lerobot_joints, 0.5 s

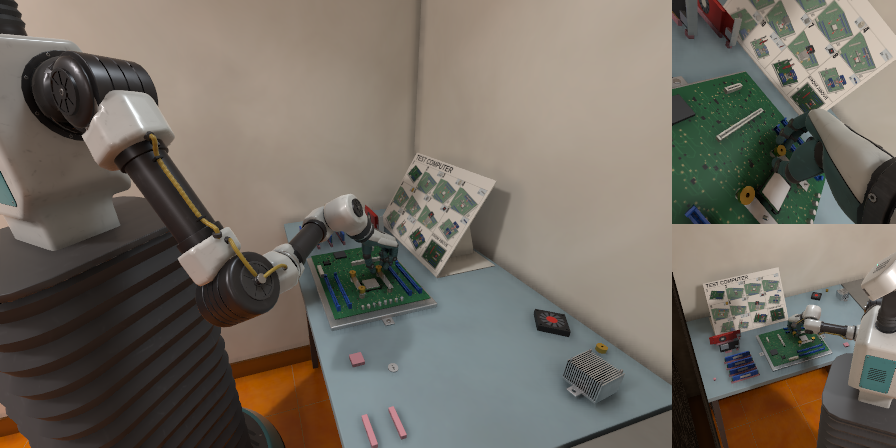R joints -7 33 101 7 -62 43, 415 -448 55, 2 -2 -100, 86 -52 3, 21, tips 15 29 124, 23 65 126, 6 65 125, -10 40 65, -22 40 59. Torso joints 424. Base. Camera -276 -680 510, 81 42 -41, 43 -90 -6
{"j1.pos": -7.0, "j2.pos": 32.6, "j3.pos": 101.0, "j4.pos": 6.7, "j5.pos": -62.3, "j6.pos": 42.7, "grip.pos": 22, "thumb_x.pos": 15.0, "thumb_y.pos": 28.9, "thumb_z.pos": 124.3, "index_x.pos": 23.5, "index_y.pos": 65.0, "index_z.pos": 125.6, "middle_x.pos": 6.0, "middle_y.pos": 64.7, "middle_z.pos": 125.1, "ring_x.pos": -9.7, "ring_y.pos": 40.4, "ring_z.pos": 65.3, "little_x.pos": -21.6, "little_y.pos": 39.5, "little_z.pos": 58.5, "t1.pos": 424.1, "forward.pos": 0.0, "left.pos": 0.0, "turn_left.pos": 0.0}

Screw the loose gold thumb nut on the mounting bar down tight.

{"j1.pos": -8.4, "j2.pos": 50.4, "j3.pos": 96.4, "j4.pos": 60.3, "j5.pos": -48.0, "j6.pos": -16.9, "grip.pos": 21, "thumb_x.pos": 14.8, "thumb_y.pos": 28.6, "thumb_z.pos": 124.4, "index_x.pos": 23.4, "index_y.pos": 64.9, "index_z.pos": 125.5, "middle_x.pos": 6.0, "middle_y.pos": 64.6, "middle_z.pos": 125.2, "ring_x.pos": -9.8, "ring_y.pos": 40.1, "ring_z.pos": 65.8, "little_x.pos": -21.3, "little_y.pos": 39.5, "little_z.pos": 58.8, "t1.pos": 424.1, "forward.pos": 0.0, "left.pos": 0.0, "turn_left.pos": 0.0}
